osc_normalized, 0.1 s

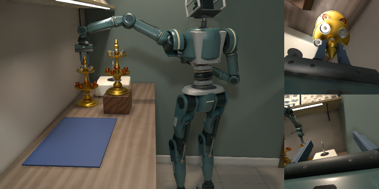R 305 74 306, 46 80 38, 87 -50 1, 110. L 193 777 289, 0 0 -100, 12 99 0, 28. Base. Camera -1392 937 577, 90 -32 -31, -33 -94 0

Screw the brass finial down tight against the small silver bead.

[0.000, 0.000, 0.000, 0.000, 0.000, 0.000, -1.00, -0.001, 0.000, 0.000, -0.002, -0.011, -0.319, 0.72, 0.000, 0.000, 0.000]
